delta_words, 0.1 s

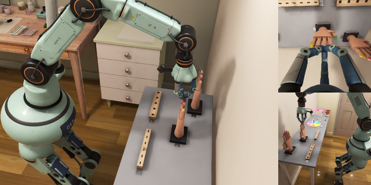R 183 704 826, 7 100 -2, 69 -4 72, 2, tips 0 -9 146, 7 4 147, -8 5 145. Base. Camera 938, 1 64 77, 100 -1 0

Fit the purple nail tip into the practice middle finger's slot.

R right 1 down 2 tipaway 0 open 9t500495500i503502500m497502500
